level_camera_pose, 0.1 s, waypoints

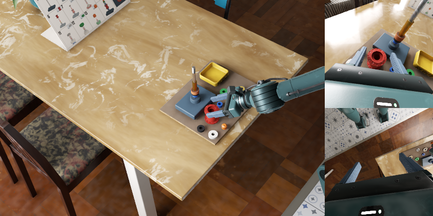R 507 1209 1313, 0 100 0, -79 0 -61, 110. L 50 1492 1191, -83 50 23, 26 0 97, 69. Camera 1573, -7 78 63, 100 9 0
R627802578500600500421500439110 L513873548417550523526500597069

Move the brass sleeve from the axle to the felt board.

L518860553416550523526499597069
